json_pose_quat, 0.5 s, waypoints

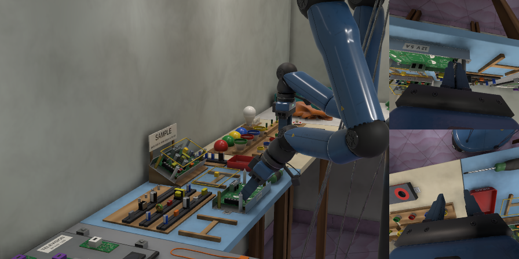R 366 -304 117, 0 0 -100, -9 100 0, 46. L 297 174 50, 58 9 -81, -9 99 5, 8. Base. Camera -392 1637 650, 49 -84 -24, -86 -50 -1
{"right": {"position": [0.366, -0.304, 0.117], "rotation": [0.001, -0.043, 0.999, 0.000], "gripper": 0.046}, "left": {"position": [0.297, 0.174, 0.050], "rotation": [0.305, -0.036, 0.951, 0.038], "gripper": 0.008}, "base": [0.000, 0.000, 0.000]}

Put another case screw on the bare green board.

{"left": {"position": [0.297, 0.175, 0.034], "gripper": 0.000}}
